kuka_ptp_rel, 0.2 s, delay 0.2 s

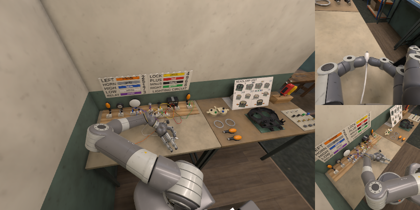R joints -45 84 -56 108 -138 -70 33, 376 -192 61, -61 -62 -50, -77 62 16, 4, tips 0 -16 158, 30 106 172, 0 11 161, -30 98 176. Torso joints 865. Base. Camera 14 124 887, 64 -29 -71, -41 -91 0

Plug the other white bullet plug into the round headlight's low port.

PTP_REL {A1 2.76, A2 -6.12, A3 -2.10, A4 -2.78, A5 2.94, A6 -5.45, A7 1.43}
GRIP(0.0)
SET_index({index_x 0.0, index_y 1.2, index_z -1.3})
SET_middle({middle_x 0.0, middle_y -0.9, middle_z -1.7})
